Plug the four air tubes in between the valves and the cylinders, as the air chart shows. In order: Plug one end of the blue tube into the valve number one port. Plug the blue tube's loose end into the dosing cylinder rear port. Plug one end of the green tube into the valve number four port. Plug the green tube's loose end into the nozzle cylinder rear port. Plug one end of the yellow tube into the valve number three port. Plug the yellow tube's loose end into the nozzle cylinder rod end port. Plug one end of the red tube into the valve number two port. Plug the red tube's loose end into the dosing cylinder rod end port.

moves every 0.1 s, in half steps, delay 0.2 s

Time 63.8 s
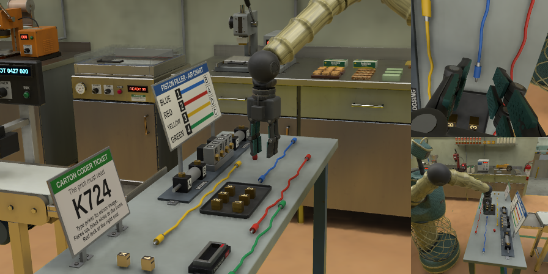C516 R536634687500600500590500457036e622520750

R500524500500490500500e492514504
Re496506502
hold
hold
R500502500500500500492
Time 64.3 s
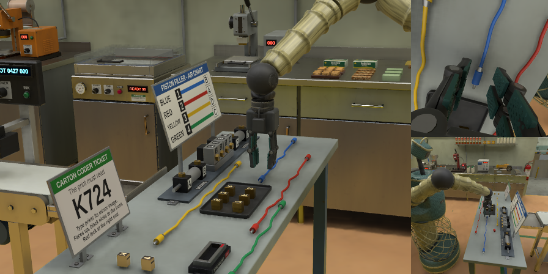C516 R536639687500600500594499467036e620523751

R500512500
R500526500502502502500
R498536498
R500536498e486520499
R500530500
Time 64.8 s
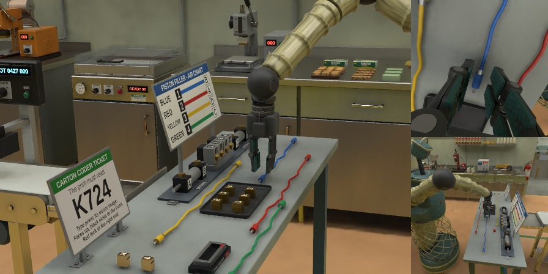C516 R536644687500600500594500466028e618525750

R500520502
R500508500
R500502498
hold
hold
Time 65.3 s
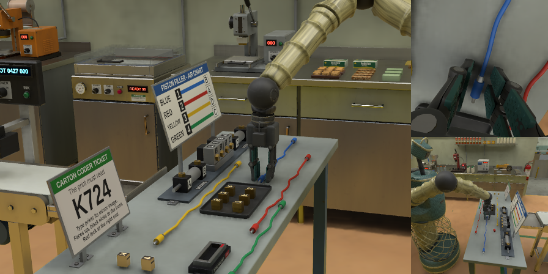C516 R536649687500600500594501466028e616527750

R500498500500500500472
hold
R500500500
hold
R500498500
R500482500500504500500
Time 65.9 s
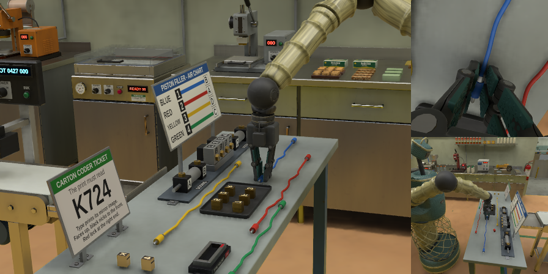C516 R536649687499600500594501466013e616527750

R500466500500510500500
R500462500500520500500
R498464502500528500500e510478495
R496472506500534498500e508482494
R495482510500536500500
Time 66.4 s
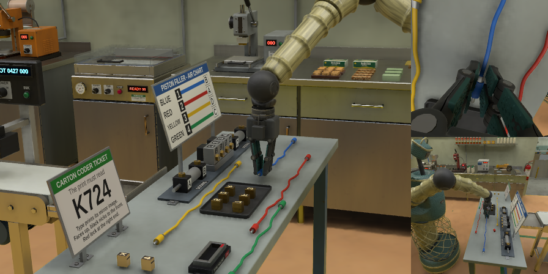C516 R536642687499600500589501455013e619522749

R495488510500536500500
R493492510500534500500
R493496512500534500500
R493496512500536500500e502490494
R493496510500536500500e500492494
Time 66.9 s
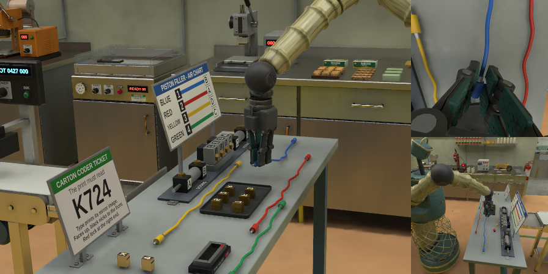C516 R534638690500600500570500428013e620517746

R493498510500536500500e499490490
R494498508500534500500e499488488
R494498508500534500500e499488488
R496498508500536502500e499488488
R494500508500536502500
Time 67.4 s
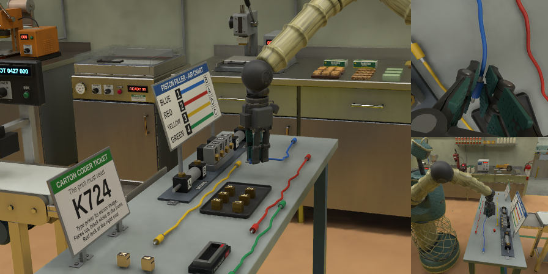C516 R532638692500600500541500409013e620515743

R494500508500534500500
R493500510500534500500
R491500510500536500500
R491500510500536500500e495494486
R487502511500536500500e495496488
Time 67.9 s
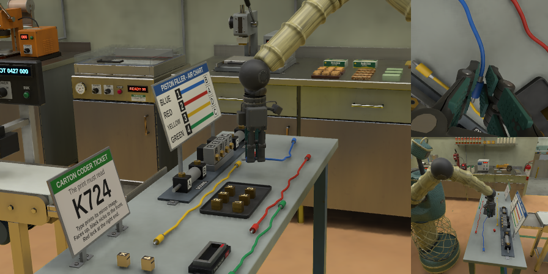C516 R530638695500600500508500400013e619511739

R481502513500534500500e489498485
R469504518500534500500e483504485
R461508520500532500500e477510485
R461506516500524502500e479514489
R469504510502514502500
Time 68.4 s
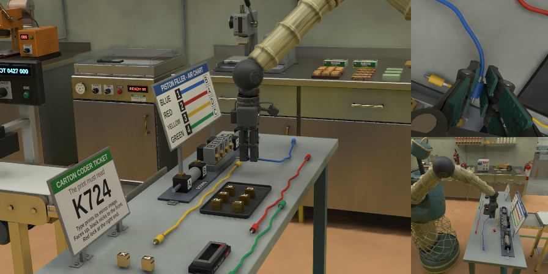C516 R525639699501600500474500403013e615512735

R484502507502506500500
R496500502500502500500
hold
hold
R490498501
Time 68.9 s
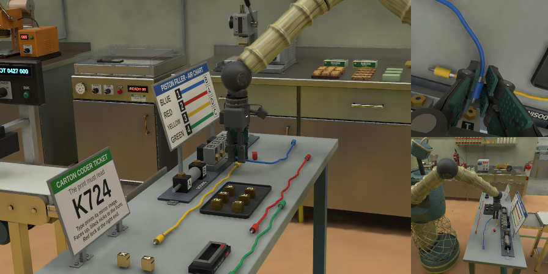C516 R519640701500600500465500406013e613514734

R482500503
R478500505
R480500505
R484500503
R488500503
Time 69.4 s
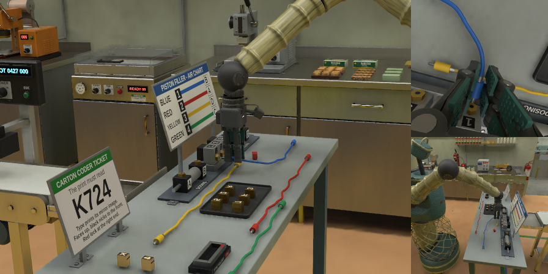C516 R515640702500600500465500406013e611516733

hold
hold
hold
R494498502
R488498503
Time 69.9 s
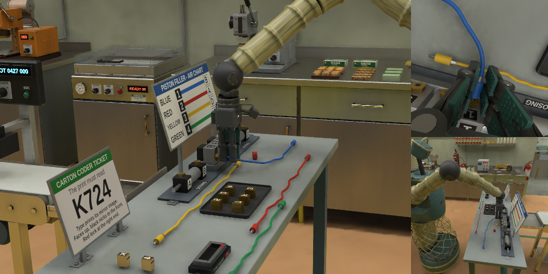C516 R513640703500600500465500406013e610517733

R486498505
R486498503
R490498503
hold
R496500502e504500506
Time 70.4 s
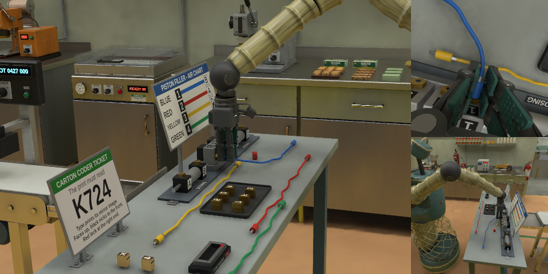C516 R511640703501600500465500406013e609518733

R502500498e508496506
hold
R502498498
hold
hold
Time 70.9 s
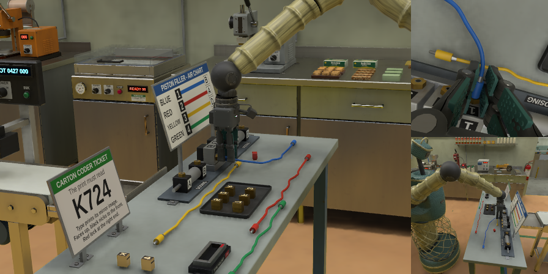C516 R512640703500600500465500406013e609518734

R502498498500500500515
hold
hold
hold
R500490500500502500500
R502468500500504500500
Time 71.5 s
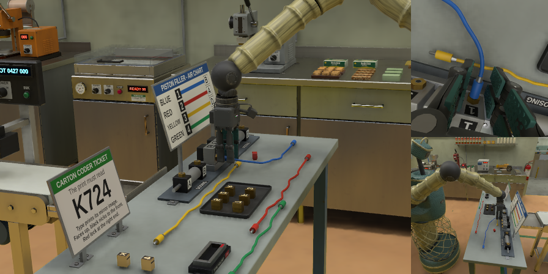C516 R512640703500600500465500406028e609518734

R513450509500512500500
R531446524500524500500
R552454543500532500500e557456519
R567470560500536500500e566458530
R576482567500538500500e570460530
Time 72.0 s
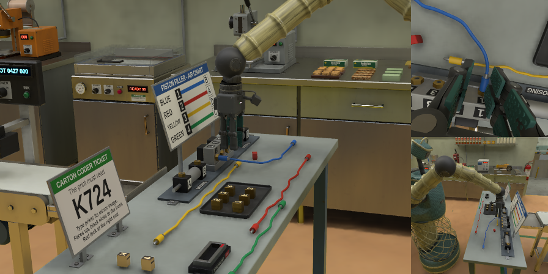C516 R518628709500600500450500414028e619508735

R580490569500538500500
R580494571500538498500
R578496573500538498500e567472524
R572498570500538500500e563478524
R566500568500538500500e555480517
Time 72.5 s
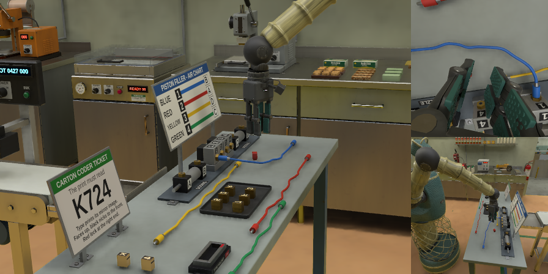C516 R540625728500600500422500438028e638499743

R558502564500538498508e545482513
R549504559500538498500e536486508
R541506557500538498500e528488504
R535508554500536498500e520492501
R527508552502536500500e514494501
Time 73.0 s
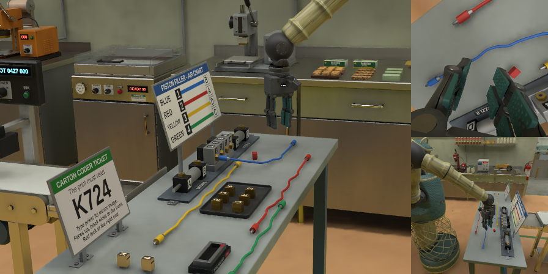C516 R555626746500600500405500470036e651494747

R521510549502538500500
R523516549500538500500
R523520551500538500500
R523526549500538500500
R523534543500538500500e492508506
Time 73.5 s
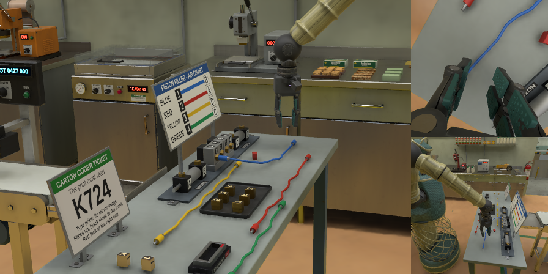C516 R562630760500600500400500506036e653494747

R518538531500532500500e486510505
R509536517502526500500e480510499
R502524504502516500500e482506495
R500510500
R500500500500502500500
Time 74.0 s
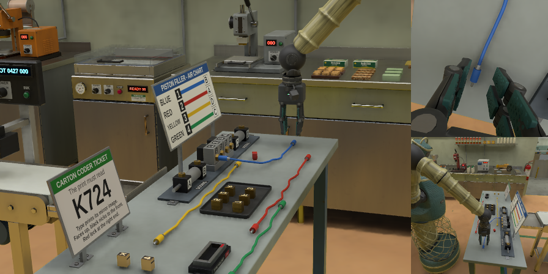C516 R566640768500600500406500533036e649496748

hold
hold
R502510494500500500492
R504524492
R502534496
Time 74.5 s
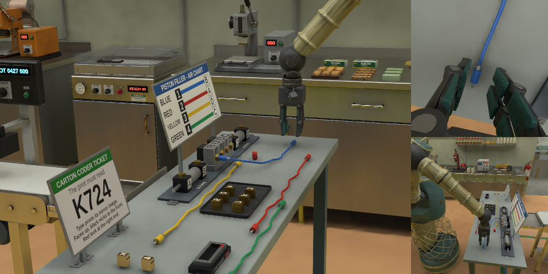C516 R566641767500600500406500534034e649496748

R500536498
R502530498
R502520498500502500500
R500508500
R500502500500500500500
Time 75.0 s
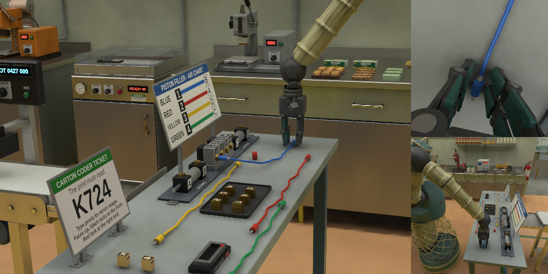C516 R567649767500600500406500535028e644500748

hold
hold
R500498498500500500472
hold
hold
R500500500
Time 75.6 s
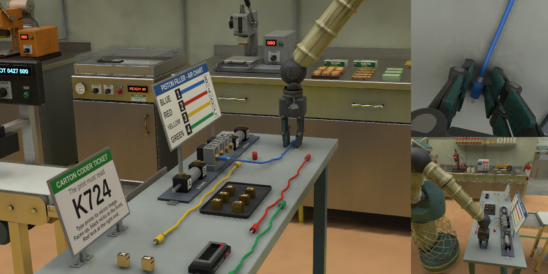C516 R567649767500600499406500535014e644500748

hold
hold
R500488498
R500468496500502500500e522486499
R508456474498508502500e531474490
